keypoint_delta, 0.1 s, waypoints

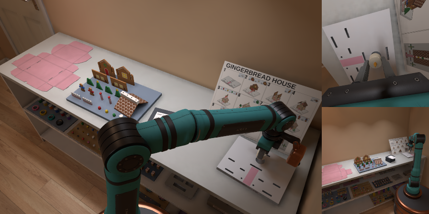R 374 885 577, -1 100 1, 62 0 78, 34. Camera 959, -3 72 69, 100 5 0

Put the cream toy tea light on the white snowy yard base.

R504518498523499525480499471
